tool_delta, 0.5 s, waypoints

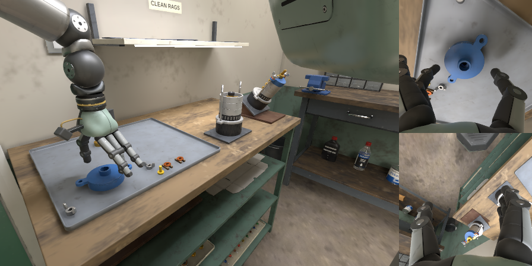R 392 -19 608, 0 100 0, -100 0 -2, 126, tips 0 -75 145, 23 74 147, 0 74 147, -23 74 147. L -245 283 443, 0 100 -1, -92 0 39, 100, tips 0 60 145, 23 -102 129, 0 -58 147, -23 -101 131. Base. Camera 343, 1 40 92, 100 -2 0

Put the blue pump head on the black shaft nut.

R500500500500500500500 L503496532501501500499t500500501i500500501m500500500r500497497 B500500500
